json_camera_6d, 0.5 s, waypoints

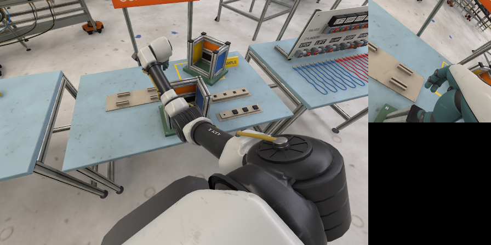R -127 -247 780, 0 57 82, -24 -80 55, 43, tips 15 18 125, 24 76 125, 7 76 125, -10 40 66, -21 39 60. Base. Head -35 55. Camera 766, 0 -57 -82
{"arm": {"position": [-0.127, -0.247, 0.780], "rotation": [-0.970, 0.201, -0.139, -0.244, -0.795, 0.555], "gripper": 0.043, "thumb": [0.015, 0.018, 0.125], "index": [0.024, 0.076, 0.125], "middle": [0.007, 0.076, 0.125], "ring": [-0.010, 0.040, 0.066], "little": [-0.021, 0.039, 0.060]}, "base": [0.000, 0.000, 0.000], "head": [-0.609, 0.959]}

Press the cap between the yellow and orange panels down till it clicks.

{"arm": {"position": [-0.126, -0.239, 0.792], "rotation": [-0.970, 0.201, -0.139, -0.244, -0.795, 0.555], "gripper": 0.043, "thumb": [0.015, 0.018, 0.125], "index": [0.024, 0.076, 0.125], "middle": [0.006, 0.075, 0.125], "ring": [-0.010, 0.040, 0.066], "little": [-0.021, 0.039, 0.060]}, "base": [0.000, 0.000, 0.000], "head": [-0.608, 0.959]}
